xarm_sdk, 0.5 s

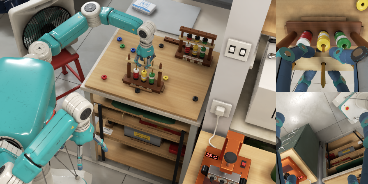R 349 -296 1197, 0 0 -100, 0 100 0, 126, tips 0 -73 123, 72 0 123, 0 72 123, -72 0 123. L 527 389 913, -2 0 -100, 89 47 -1, 31, tips 0 23 122, 23 0 123, 0 -21 123, -22 0 123. Base. Camera 543 -1028 2349, -2 65 -76, 100 6 3
right.set_servo_cartesian([349.4, -296.3, 1197.4, -180.0, 0.1, 180.0])
right.set_gripper_position(850)
right.move_thumb(0.0, -72.6, 123.2)
right.move_index(72.4, 0.0, 123.3)
right.move_middle(0.0, 72.4, 123.3)
right.move_ring(-72.4, 0.0, 123.3)
left.set_servo_cartesian([526.6, 389.5, 912.9, -179.2, -0.6, 117.7])
left.set_gripper_position(209)
left.move_thumb(0.0, 23.0, 122.4)
left.move_index(23.2, 0.0, 122.6)
left.move_middle(0.0, -21.4, 123.0)
left.move_ring(-21.7, 0.0, 122.6)
base.move(0.0, 0.0, 0.0)

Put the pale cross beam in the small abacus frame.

right.set_servo_cartesian([349.2, -296.3, 1197.5, -180.0, 0.1, 180.0])
left.set_servo_cartesian([526.5, 389.5, 894.1, -179.2, -0.6, 117.7])
left.set_gripper_position(134)
left.move_thumb(0.0, 22.0, 122.4)
left.move_index(22.2, 0.0, 122.6)
left.move_middle(0.0, -20.4, 123.0)
left.move_ring(-20.8, 0.0, 122.6)
base.move(-0.3, 0.0, 0.0)
